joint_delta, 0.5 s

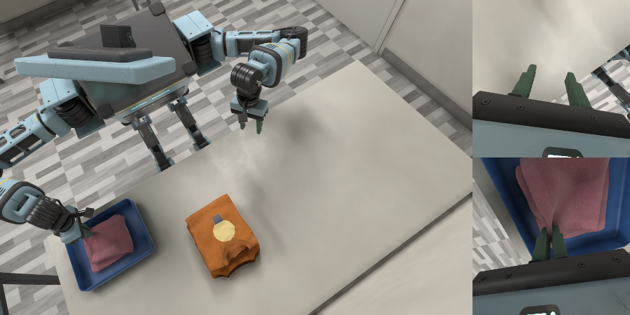R joints 130 86 -93 122 -90 88 -52, 419 -420 72, 9 1 -100, 100 -3 9, 6. L joints 128 56 -69 125 98 -102 13, 442 233 188, 17 -7 -98, -82 -56 -11, 50. Torso joints 307. Base. Camera 866 -23 999, -40 17 -90, 52 85 -7

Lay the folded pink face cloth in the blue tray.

R476490488460496491453498 B500500500
